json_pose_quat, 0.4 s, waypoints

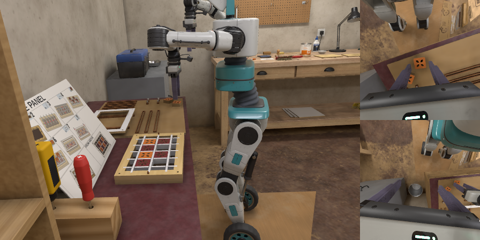R 310 -208 281, 0 0 -100, 0 100 0, 128. L 344 84 65, -1 0 -100, -6 100 0, 60. Base. Camera -19 1447 450, 23 -91 -35, -97 -23 -5
{"right": {"position": [0.310, -0.208, 0.281], "rotation": [0.000, 0.000, 1.000, 0.000], "gripper": 0.128}, "left": {"position": [0.344, 0.084, 0.065], "rotation": [0.003, 0.032, -0.999, 0.001], "gripper": 0.060}, "base": [0.000, 0.000, 0.000]}

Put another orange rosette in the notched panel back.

{"left": {"position": [0.344, 0.084, 0.034], "rotation": [0.002, 0.027, -1.000, 0.002]}}
